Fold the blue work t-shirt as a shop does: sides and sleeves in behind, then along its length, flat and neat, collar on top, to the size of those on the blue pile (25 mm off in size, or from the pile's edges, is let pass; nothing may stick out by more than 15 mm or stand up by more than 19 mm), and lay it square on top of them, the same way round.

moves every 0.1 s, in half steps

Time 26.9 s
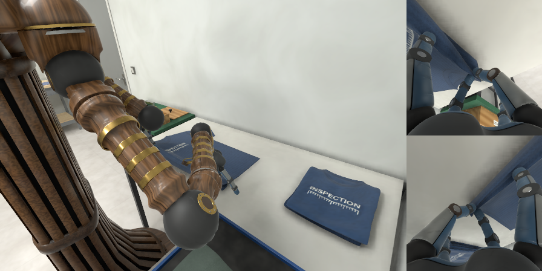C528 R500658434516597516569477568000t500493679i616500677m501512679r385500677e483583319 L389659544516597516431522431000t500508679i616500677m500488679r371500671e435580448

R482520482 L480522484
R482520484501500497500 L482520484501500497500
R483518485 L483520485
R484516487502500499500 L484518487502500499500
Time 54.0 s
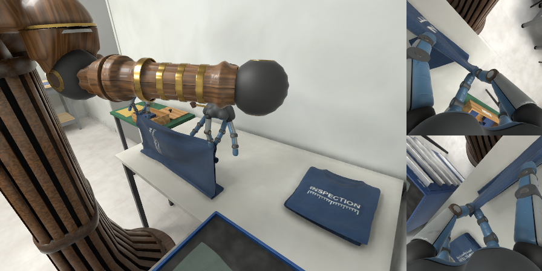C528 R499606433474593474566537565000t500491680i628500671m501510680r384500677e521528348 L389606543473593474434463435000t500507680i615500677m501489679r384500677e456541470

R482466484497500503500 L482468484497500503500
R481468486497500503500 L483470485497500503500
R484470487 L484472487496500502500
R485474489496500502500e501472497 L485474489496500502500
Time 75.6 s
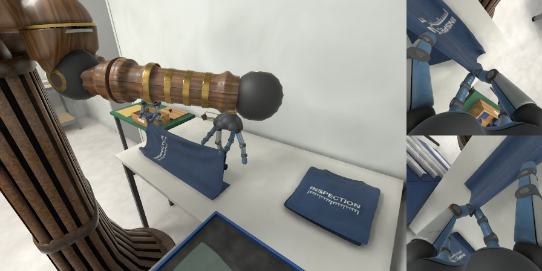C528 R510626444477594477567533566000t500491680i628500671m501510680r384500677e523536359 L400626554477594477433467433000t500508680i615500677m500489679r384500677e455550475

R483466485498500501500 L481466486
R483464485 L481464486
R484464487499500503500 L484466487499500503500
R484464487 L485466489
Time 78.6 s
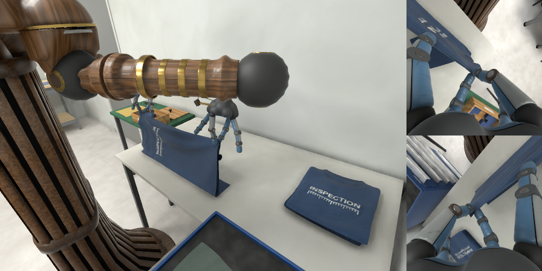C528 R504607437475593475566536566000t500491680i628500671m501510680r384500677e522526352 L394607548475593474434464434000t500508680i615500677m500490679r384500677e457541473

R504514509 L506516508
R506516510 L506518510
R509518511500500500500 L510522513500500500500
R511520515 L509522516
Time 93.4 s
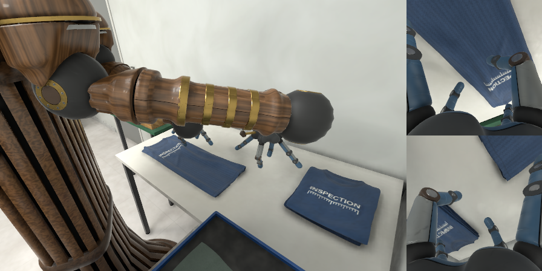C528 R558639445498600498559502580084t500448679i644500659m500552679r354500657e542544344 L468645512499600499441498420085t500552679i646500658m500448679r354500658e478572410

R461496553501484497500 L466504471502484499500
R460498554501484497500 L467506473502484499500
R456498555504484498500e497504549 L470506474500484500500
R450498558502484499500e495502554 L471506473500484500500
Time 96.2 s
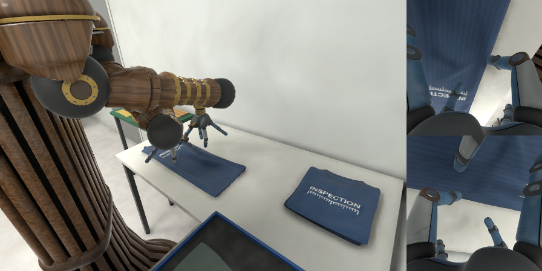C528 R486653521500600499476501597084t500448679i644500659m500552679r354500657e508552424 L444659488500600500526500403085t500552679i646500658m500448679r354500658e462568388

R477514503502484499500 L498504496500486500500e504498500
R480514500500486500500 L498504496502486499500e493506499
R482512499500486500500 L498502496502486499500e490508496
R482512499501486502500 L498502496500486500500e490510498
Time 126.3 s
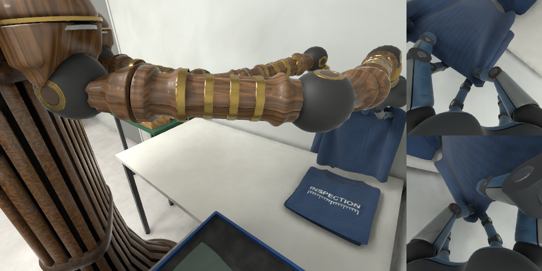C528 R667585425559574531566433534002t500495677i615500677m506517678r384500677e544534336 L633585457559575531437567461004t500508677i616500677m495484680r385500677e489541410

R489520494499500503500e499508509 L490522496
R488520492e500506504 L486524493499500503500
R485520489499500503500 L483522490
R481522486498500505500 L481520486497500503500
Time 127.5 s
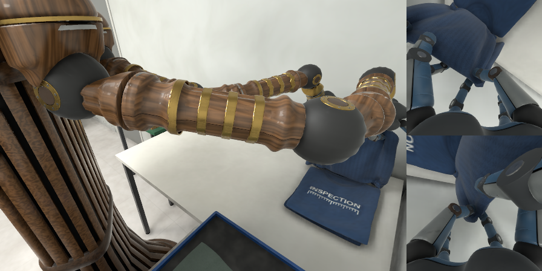C528 R655602413553580528572440536002t500495677i615500677m506517678r384500677e540541323 L622602445553580528432560458004t500508677i616500677m495484680r385500677e482549400

R474524478499500503500 L474526478497500503500e494512496
R476524478500500504500 L476524478497500503500
R474524478498500505500 L476524480
R476524478 L476524478500500504500
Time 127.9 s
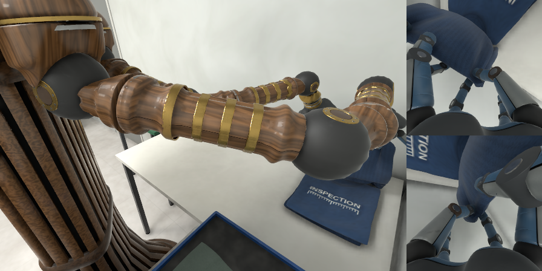C528 R651607409551582527573442536002t500495677i615500677m506517678r384500677e538543317 L618607441551582527430558457004t500508677i616500677m495484680r385500677e478552397

R476522480499500503500 L474524480498500505500
R477522481500502504500 L477522481
R480522482500502504500 L480522482499500503500
R480522484499500503500 L480522482
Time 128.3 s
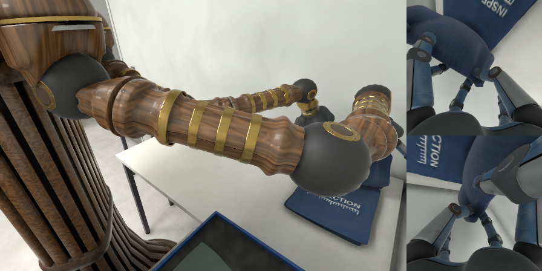C528 R646613404549583526575444536002t500495677i615500677m506517678r384500677e536547312 L613613435549583526429555457004t500508677i616500677m495484680r385500677e475555394

R482520484499500503500 L479520487499498503500
R482520484499500503500e494508492 L481520486
R482518488499500503500 L484516487499500503500
R485514489 L485514489
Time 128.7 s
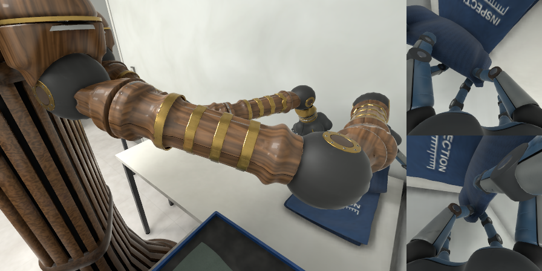C528 R643618400548584526576446537002t500495677i615500677m506517678r384500677e534549309 L609618432547584526428554456004t500508677i616500677m495484680r385500677e473558392

R487512490499500503500 L486512493e501502502
R490510491 L489510494e503500503
R492504497 L491504495
hold
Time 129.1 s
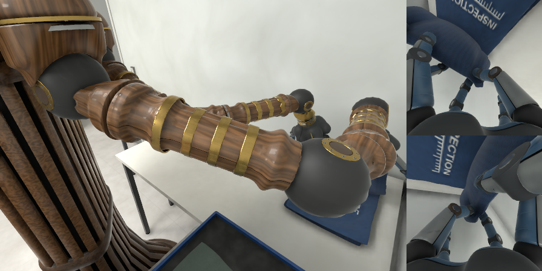C528 R641621398547585525576447537002t500495677i615500677m506517678r384500677e533550307 L607621430547584526428553456004t500508677i616500677m495484680r385500677e471558391

hold
hold
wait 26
R492502497 L492502497498500501500
R488508492501502502500 L489508494
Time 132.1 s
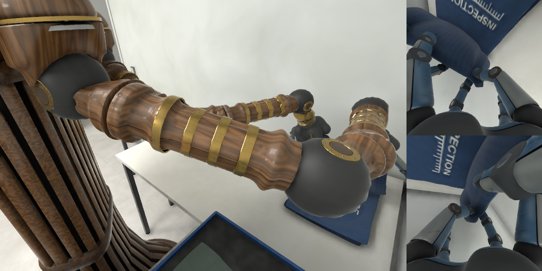C528 R640621398546585525576447537002t500495677i615500677m506517678r384500677e533550307 L607621430547585525428553456004t500508677i616500677m495484680r385500677e471558391

R485512489 L485514489501500502500
R484514487 L484516487501500502500
R482518484499500503500 L483518485499500503500
R482520482 L480518484
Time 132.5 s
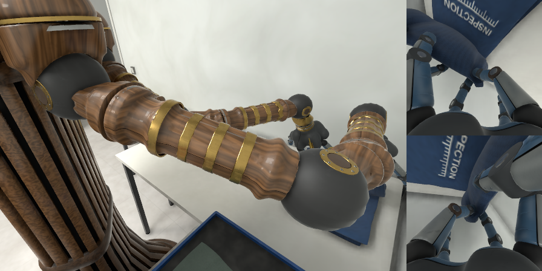C528 R638625395545586525578448536002t500495677i615500677m506517678r384500677e531553304 L604625427545586525427552456004t500508677i616500677m495484680r385500677e469561390

R480522482499500503500 L478520483499500503500
R477522481499500503500e494510492 L477524481
R476524480499502503500e490508487 L476526480499500503500
R476526480499502503500 L476526478497500503500
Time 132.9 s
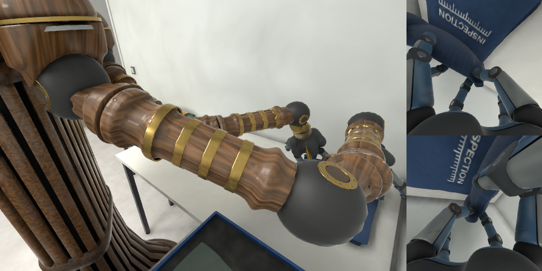C528 R633631390544587524579450536002t500495677i615500677m506517678r384500677e529555300 L600631423544586525426550455004t500508677i616500677m495484680r385500677e465564388

R476526478499500503500 L474526478
R474528478500500504500 L474528478499500503500e491508495
R475528476500502504500 L473528477499500503500
R475528476499502503500 L475528476499500503500
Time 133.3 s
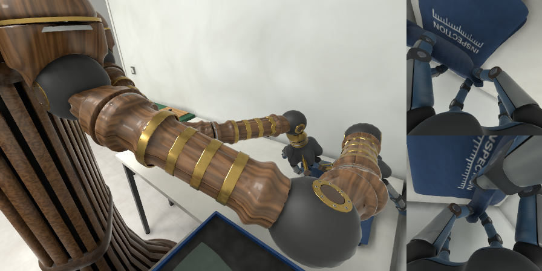C528 R629637386542588524580452536002t500495677i615500677m506517678r384500677e525559296 L595637418542588524425548455004t500508677i616500677m495484680r385500677e461566385

R473528477499502503500 L474530478497500503500
R473530477 L473530477
R473530477500500504500e486512488 L473528477499500503500
R475528476e489508489 L475528476499500503500
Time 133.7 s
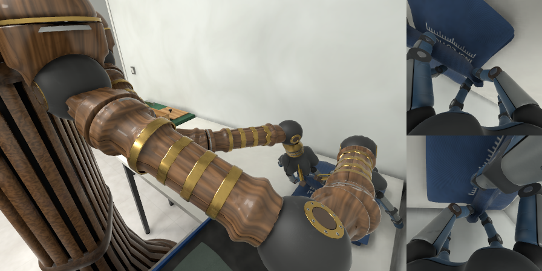C528 R623644381541588523581454535002t500495677i615500677m506517678r384500677e521562292 L590644413540589523424546454004t500508677i616500677m495484679r385500677e457569384

R477526477499502503500 L476528478499500503500
R476528478499502503500 L476528480499500503500
R476524480499502503500 L476524480499500503500
R477522481499502503500 L476522480499500503500
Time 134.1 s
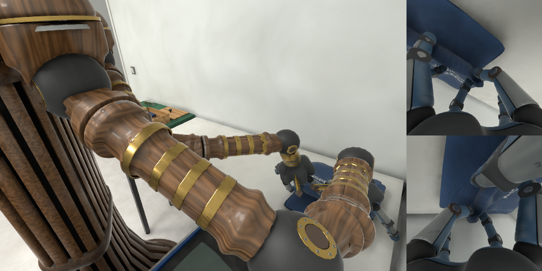C528 R618651375539590522583456534002t500495677i615500677m507516678r384500677e517565288 L585651407538590522423544454004t500508677i616500677m495484679r385500677e454572383

R479522481500502504500 L477522481
R480522484 L480522484499500503500
R481518486501502502500 L483520485e501502502
R483516485 L484516487e499500498
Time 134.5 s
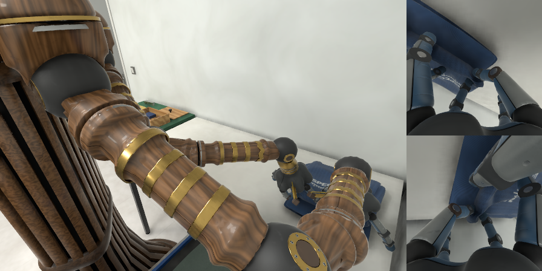C528 R615656372537590522584457534002t500495677i615500677m507516678r384500677e514568286 L581656404537590522423543454004t500508677i616500677m495485679r385500677e451574382

R486512486499502503500 L484512487
R487510490 L485510491498500501500
L491506495
hold
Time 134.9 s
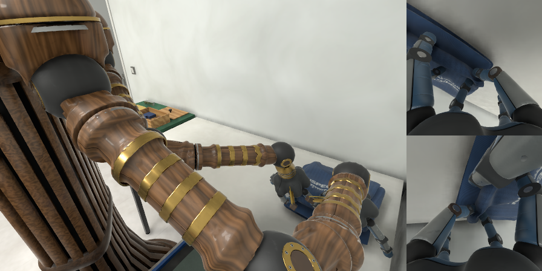C528 R612659369536591522585458533002t500495677i615500677m507516677r384500677e512570285 L579659401537590522422543453004t500508677i616500677m495485679r385500677e450575381

hold
hold
hold
hold
R494498500501504502500t500517487i501500500m493471480r499500500 L494498500498498501500t500481487i501500499m505533477r499500500
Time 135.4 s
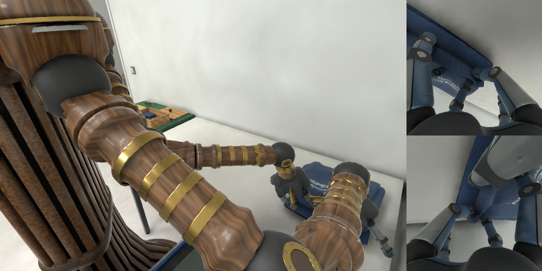C528 R612659369536591521585459532002t500494677i615500677m507516677r384500677e512570285 L579659401537591521422542453004t500508677i616500677m495485679r385500677e450575381

R489498500502508504500t500504494i511500495m493484489r490500495 L489498500496494502500t500494493i510500494m505518486r489500495
R486498502502510504500t500483500i517500491m493506498r480500489e502502504 L487496501494492502500t500516500i517500491m505495496r483500491
R486496502502510506500t500478502i525500484m493518502r478500487e503498503 L487496501494494502500t500524502i523500486m504481500r475500484
R487494501500508506500t500474502i521500485m494522503r481500487 L487496501496494502500t500524502i520500487m504477502r479500485
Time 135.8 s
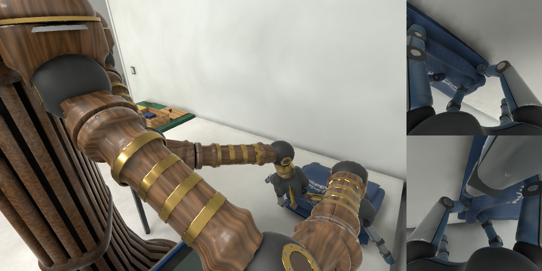C528 R610659369534592520588461526019t500481677i631500669m501520675r367500668e512570284 L577659401534592520424540448020t500521677i631500669m499482676r369500669e449574381

R487494501500508504500t500481502i515500489m498519504r488500490 L486496502496494502500t500516501i515500488m501480503r485500489
R486496502500506504500t500489501m500507501 L486498502496496502500t500512501m500492501
R487498499500506504500t500495501r495500496 L486496502497496503500t500503501i503500497m500499501
R487494499t500501500m501498500r497500497 L486494502497496503500t500499500i503500497
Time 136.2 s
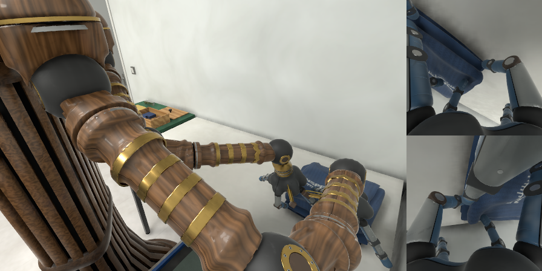C528 R607658368532593519591464521054t500463679i644500659m500536679r359500662e512570284 L574658401532593519426537444054t500538679i642500661m500464679r355500659e448573379

R487494499499502503500t500502500i502500498 L484494502t500497500i503500497
R484492498498500505500m500499500r495500496 L481494501499500503500m500501500r498500498
R484490498 L481492501497500503500i503500497
R485488495499500503500t500501500 L481488501497500503500i503500497
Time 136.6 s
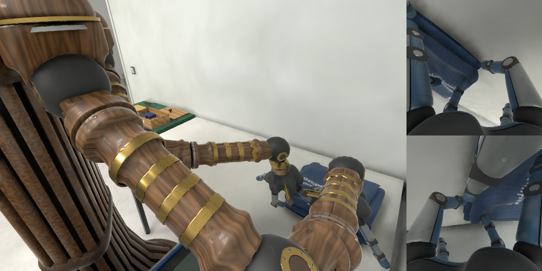C528 R605657368530594518592467521051t500465679i644500659m500535679r358500661e511569283 L571657401530594518425535443051t500535679i640500663m500465679r356500659e447573378

R484488494497500503500 L480486500498500505500i503500497
R483486496497500503500r497500497 L478484500i506500494
R486484497497500503500r497500497 L477484503499500503500
R488480496 L478482505499500503500
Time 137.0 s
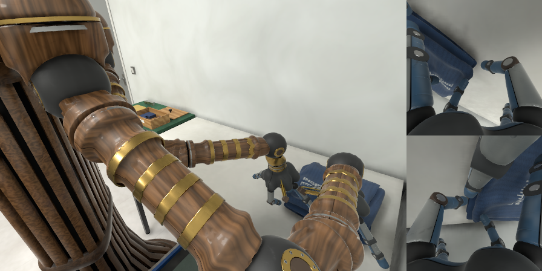C528 R601654366528595516593469522050t500465679i644500659m500535679r357500660e511568282 L566654401528595516424532443051t500535679i640500663m500465679r356500659e444572375

R488478498499500503500 L479482507
R491478504e508486499 L480480510498500501500e496488491
R493476505 L480476515
R495472504 L476472516500504500500
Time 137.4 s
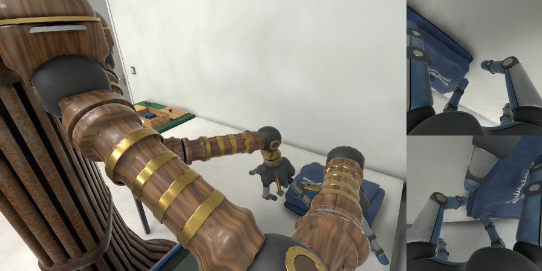C528 R600650367527595516593470522050t500465679i644500659m500535679r357500660e511565280 L562650403527595515424531443051t500535679i640500663m500465679r356500659e441570373

R495466504 L475470517500506500500
R494462507 L474466520500506500500
R494462507 L474466522498508501500
R494460507e507480497 L473466524498508501500
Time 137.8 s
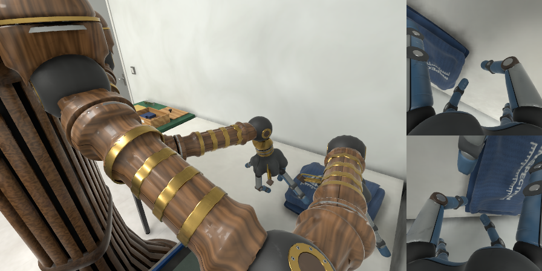C528 R599642368527595516593470522050t500465679i644500659m500535679r357500660e512562279 L557643407529595512420531448051t500535679i640500663m500465679r356500659e437569370

R496458506e509476496 L473466524500508500500
R496456506 L473468524500510500500
R495456509 L475470528500512500500e495492493
R498454512 L476472530500512500500
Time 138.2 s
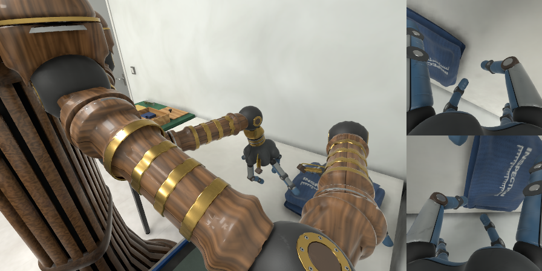C528 R599632369527595516593470522050t500465679i644500659m500535679r357500660e514557278 L552636413530595509417531454051t500535679i640500663m500465679r356500659e433568368

R504452514498498501500 L478472531500514500500
R506452519498496501500 L481474536501516497500
R511450526498494501500e525470518 L482474540501518497500
R514448529497492499500e529466523 L485474543501522497500
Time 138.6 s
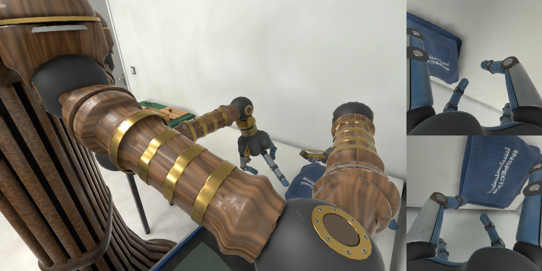C528 R601622373526595515592471525050t500465679i644500659m500535679r357500660e518551281 L548630420533594506412533466051t500535679i640500663m500465679r356500659e432569368

R516446532496492500500e531466528 L487472547502524495500
R519444535496492502500e534466534 L489474550502524495500
R522442536496492502500e536464539 L489476552502526495500
R525440539496490500500e534464540 L491478556501528493500
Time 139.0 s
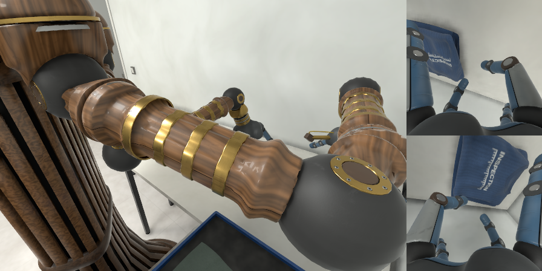C528 R606612380524596514591472531050t500465679i644500659m500535679r357500660e525543287 L547625430537593501408536483051t500535679i640500663m500465679r356500659e435572371

R525440544496490500500e538460549 L492476558501530493500
R527438545496490502500 L493476557503532492500
R527440543496490502500 L493478557503530492500
R513462527497492499500 L496486536500518496500
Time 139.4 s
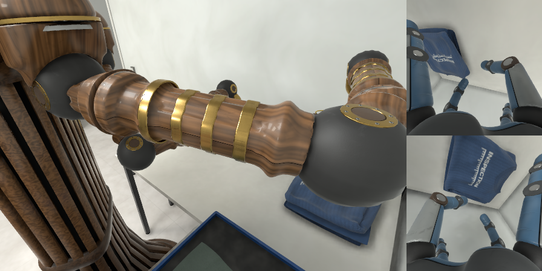C528 R613598390522597513588474540050t500465679i644500659m500535679r357500660e532534297 L546620443542591493410542507051t500535679i640500663m500465679r356500659e441577377

R502484510 L496494512499506498500
hold
hold
hold
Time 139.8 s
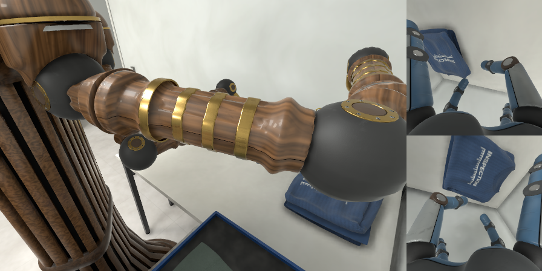C528 R613597390523596513588474541050t500465679i644500659m500535679r357500660e533533298 L546620443542590493410542508051t500535679i640500663m500465679r356500659e442578378

hold
R497500503 L498500505
R499500503
hold
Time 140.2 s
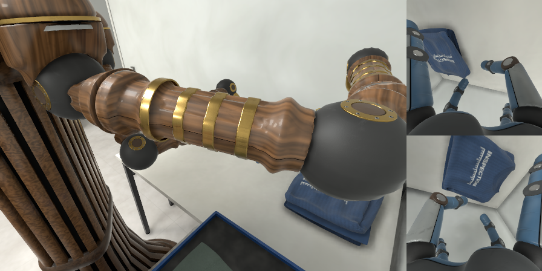C528 R613598390523597513588474541050t500465679i644500659m500535679r357500660e533534299 L546620444542590492410542507051t500535679i640500663m500465679r356500659e442578378

hold
hold
R496498500 L498500501
R496498495500502500500 L499500498 B500500501
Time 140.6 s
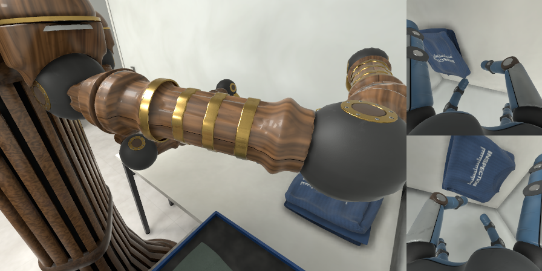C528 R613598390523596513588474540050t500465679i644500659m500535679r357500660e533534298 L546620443542590493410542507051t500535679i640500663m500465679r356500659e442578378

R496498491 L500498494500502500500e506492498 B500500503
R496498486500502500500 L501498491 B500500505
R497498482500502500500 L502498488500502500500 B500500506
R497496477500504500500 L502498484500504500500 B500500508
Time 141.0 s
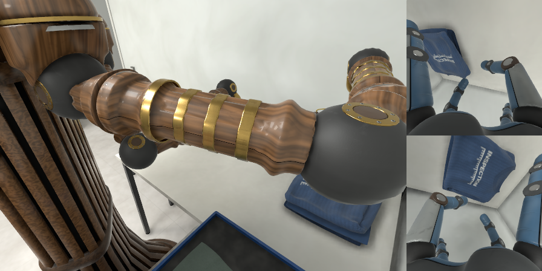C528 R613598390523597513588474540050t500465679i644500659m500535679r357500660e533534298 L546620443542591493410542508051t500535679i640500663m500465679r356500659e442577378

R496496474e495496487 L503498481500504500500 B500500509
R495498467498504501500e493494483 L504500479500504500500 B500500511
R495498463500506500500 L504498474500506500500 B500500512
R495498461500506500500 L506498472500506500500 B500500514
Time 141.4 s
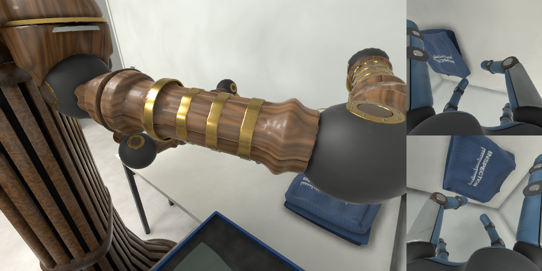C528 R613598390523597513588474540050t500465679i644500659m500535679r357500660e534534297 L546620443541591493410542508051t500535679i640500663m500465679r356500659e442577379

R496496454500506500500 L507498469499506498500 B500500515
R495498452500506500500 L508500466499506498500e496492495 B500500516
R495498448500506500500 L509498464500508500500e497490493 B500500517
R494498444498508501500 L508498462500508500500e498492494 B500500519
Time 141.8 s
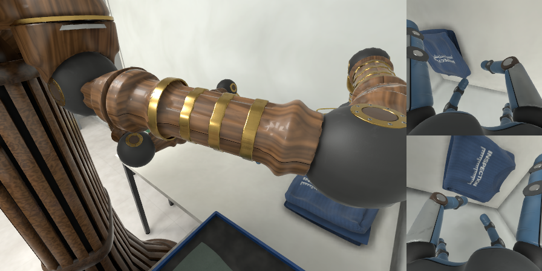C528 R613598389522597514588474540050t500465679i644500659m500535679r357500660e534534297 L546620443542591493410542508051t500535679i640500663m500465679r356500659e441576379

R493498442498508501500 L510498461500508500500 B500500520
R494496440500508500500 L511498459499508498500 B500500521
R495498437500508500500e477498460 L510498457499508498500 B500500521
R494498433500510500500 L509498455500508500500 B500500522
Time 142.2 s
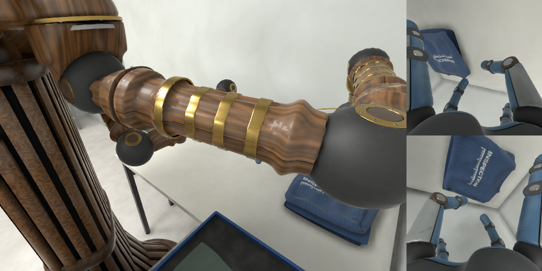C528 R613598390522597513588474540050t500465679i644500659m500535679r357500660e535534296 L546620443542591493410542508051t500535679i640500663m500465679r356500659e439575380

R493496431500510500500 L510498452498510501500e496490491 B500500523
R493498431500508500500 L512498452498510501500e496488491 B500500523
R495498431498510501500 L512498452500510500500e494492492 B500500523
R494498429498510501500 L511498450500510500500e494494490 B500500524
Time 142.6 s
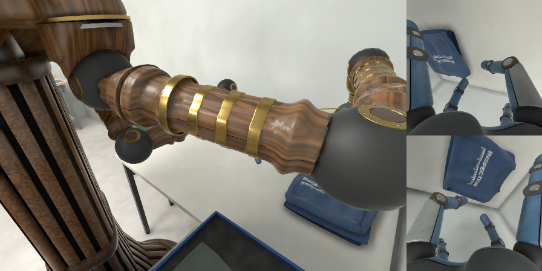C528 R613598390522597513588474540050t500465679i644500659m500535679r357500660e536534296 L546620443541591492409542508051t500535679i640500663m500465679r356500659e439574381

R493496427500510500500 L511498450499510498500 B500500525
R493496427500510500500 L512498452499510498500 B500500524
R493498427500510500500 L512498452500510500500 B500500524
R493498427500510500500e470498458 L511498450500510500500 B500500524
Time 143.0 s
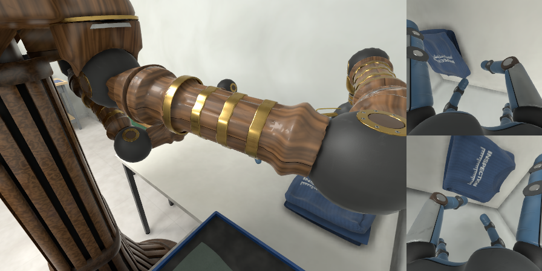C528 R613598390522596514588474540050t500465679i644500659m500535679r357500660e536536296 L546620443541591492409542508051t500535679i640500663m500465679r356500659e438573382

R494498429498508501500 L511498450499508498500 B500500524
R494496429498508501500 L511498450499508498500e495490489 B500500524
R493498431500510500500 L510498452500510500500e498490490 B500500523
R494498433500510500500 L511498454500510500500e497494493 B500500523
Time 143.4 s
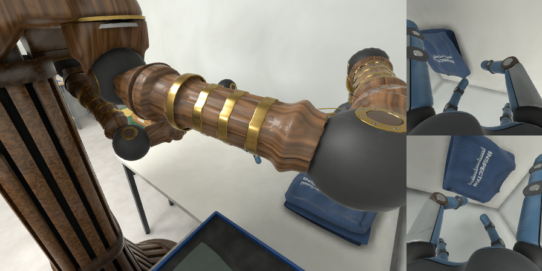C528 R613598390522597513588474540050t500465679i644500659m500535679r357500660e536535296 L546620443541591493410542508051t500535679i640500663m500465679r356500659e437572383

R494498433500508500500 L511498454500508500500e497494493 B500500522
R495496437500508500500 L512496456499508498500 B500500521
R496496439500508500500 L510498457499508498500 B500500520
R495496441498508501500 L509498459500508500500 B500500520
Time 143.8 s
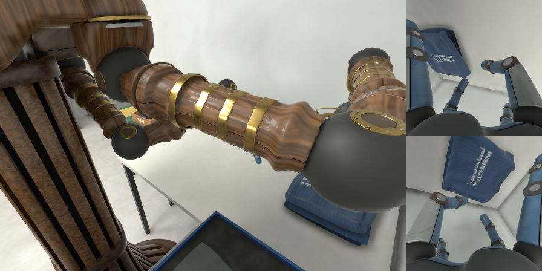C528 R613598390522596514588474540050t500465679i644500659m500535679r357500660e535536297 L546620443542591493410542507051t500535679i640500663m500465679r356500659e436572384

R494498444498508501500 L508498462500508500500 B500500519
R494498448500508500500 L507498465499508498500 B500500517
R494498450500506500500e475498471 L508498466499506498500 B500500516
R494498455500506500500 L507498469500506500500 B500500515
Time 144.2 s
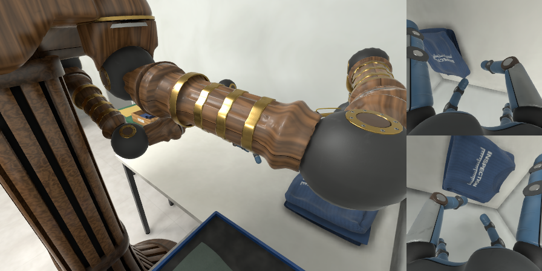C528 R613598390522597513588474540050t500465679i644500659m500535679r357500660e534536298 L546620443542591493410542507051t500535679i640500663m500465679r356500659e435571384

R496498460500506500500 L506498472500506500500e502490495 B500500514
R497498462500506500500 L504498474500506500500 B500500512
R495496467 L503496477 B500500511
R495496472499504498500 L502498480500504500500 B500500510
